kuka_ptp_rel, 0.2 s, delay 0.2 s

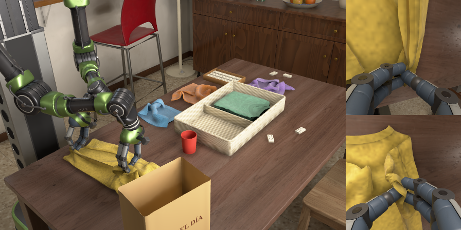R joints -23 26 74 12 -89 112, 608 -34 80, 11 -41 -90, -3 -91 41, 0, tips 0 -8 144, 12 5 147, -12 3 147. L joints -27 -18 112 60 -68 106, 316 -54 48, 0 -41 -91, 0 -91 41, 0, tips 0 5 145, 12 -5 146, -12 -5 146. Torso joints 612. Base. Camera 1406 -639 864, -59 63 -51, 74 67 -4

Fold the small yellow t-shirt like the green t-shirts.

R: PTP_REL {A1 -1.52, A2 0.87, A3 -3.40, A4 -2.57, A5 2.22, A6 1.08}
L: PTP_REL {A1 2.22, A2 -0.30, A3 -1.99, A4 3.71, A5 -0.86, A6 -4.09}
L: GRIP(0.2)
